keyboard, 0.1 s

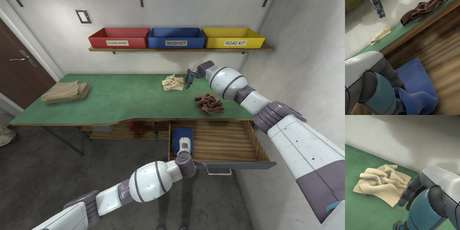R 119 539 803, -27 96 7, -3 -8 100, 32, tips 21 32 153, 30 84 155, 6 85 154. L 82 738 353, 0 96 29, 1 29 -96, 0, tips 15 -49 151, 28 -68 154, 5 -70 155. Base. Head 0 49. Camera 1464, 0 75 66, 100 0 0

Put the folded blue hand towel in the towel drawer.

R> x1 L> r2 s1 x1
